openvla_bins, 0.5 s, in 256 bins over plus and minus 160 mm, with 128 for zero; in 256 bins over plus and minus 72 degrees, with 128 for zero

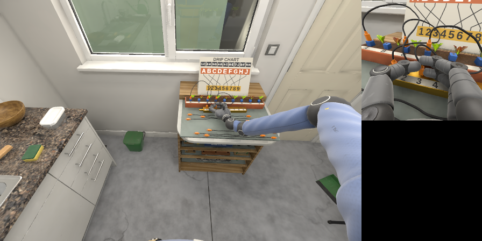R 276 -123 1220, -20 -55 81, 98 -14 14, 0, tips 0 -13 158, 15 3 159, -15 14 160. Base. Camera 1712, 0 -68 -73

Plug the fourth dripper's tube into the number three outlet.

128 128 128 128 128 128 34 128 103 141 128 155 137 128 149 136 128 128 128
